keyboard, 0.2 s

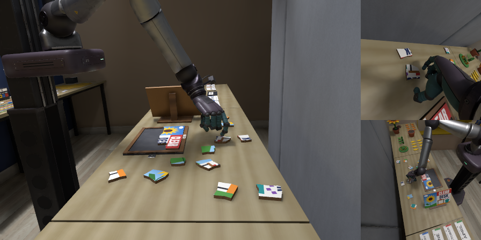R 99 287 813, 0 100 0, 62 0 -78, 38, tips 15 10 114, 15 84 115, 6 43 74, -10 41 65, -22 40 59. Base. Camera 319, -2 27 96, 100 7 0

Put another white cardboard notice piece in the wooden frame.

> d49 s2 e10 x1 ring 0 -1 2
